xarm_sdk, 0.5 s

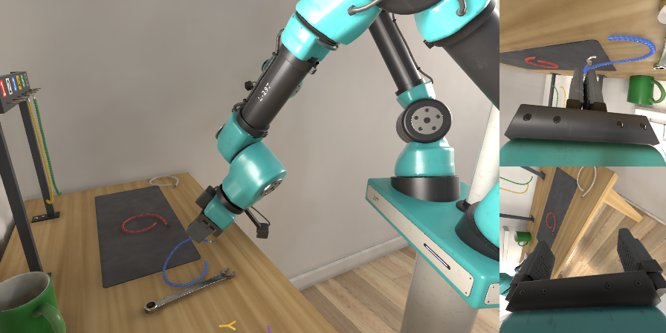R 544 -356 203, 77 19 -60, -24 -79 -56, 94. L 673 102 59, 67 -13 -73, 20 98 1, 5. Camera 602 651 397, -7 -94 -34, -100 7 -1
right.set_servo_cartesian([544.3, -356.1, 202.9, -137.1, -34.7, -44.4])
right.set_gripper_position(850)
left.set_servo_cartesian([673.0, 101.9, 59.3, 179.1, 43.2, 167.6])
left.set_gripper_position(41)

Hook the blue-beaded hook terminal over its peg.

right.set_servo_cartesian([544.2, -356.2, 203.0, -137.1, -34.7, -44.5])
left.set_servo_cartesian([709.5, 83.2, 155.2, 167.2, 50.2, 143.1])
left.set_gripper_position(1)
